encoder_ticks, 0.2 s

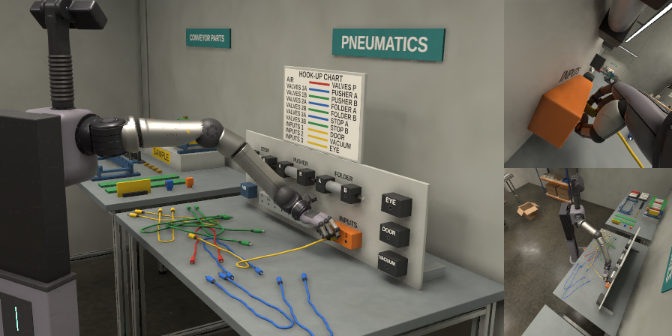R joints 97 42 -23 54 97 37 -24, 370 -722 902, 13 -53 -84, -49 -77 41, 9, tips 13 25 90, 14 54 93, 6 38 53, -8 36 47. Torso joints 824. Base. Camera -1138 -1300 1488, 85 48 -23, 49 -87 1
3155,2525,1785,2663,3152,2473,1776,9,13,25,90,14,54,93,6,38,53,-8,36,47,824,0,0,2048

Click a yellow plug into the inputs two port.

3183,2513,1753,2714,3127,2461,1819,17,13,19,91,13,61,91,6,36,59,-8,35,51,824,0,0,2048
